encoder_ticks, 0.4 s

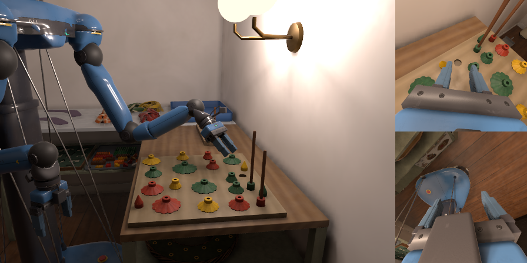R joints 5 -38 143 0 -105 0, 202 -227 763, 0 0 -100, -8 -100 0, 94. L joints 0 21 99 20 -74 156, 693 143 906, 69 -33 -64, -44 -90 0, 42. Torso joints 585. Base. Camera 794 -829 1276, -22 93 -29, 97 23 1
2106,1616,3675,2046,851,2045,94,2051,2289,3171,2281,1205,3828,42,585,0,0,2048

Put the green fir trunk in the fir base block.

2105,1616,3675,2046,851,2045,94,1977,2386,2997,2305,1272,3787,42,585,0,0,2048
